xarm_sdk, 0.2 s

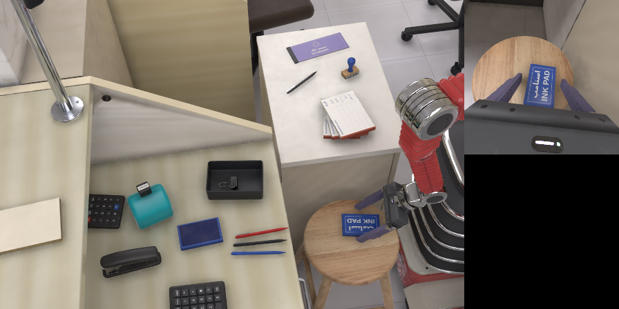R 474 60 472, 63 -12 -77, -18 -98 0, 104. Camera 842 953 2122, 0 -59 -80, -99 11 -8
arm.set_servo_cartesian([473.7, 59.8, 472.1, 179.8, -40.0, -10.3])
arm.set_gripper_position(691)

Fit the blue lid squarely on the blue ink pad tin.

arm.set_servo_cartesian([473.9, 59.8, 465.9, 179.8, -40.0, -10.2])
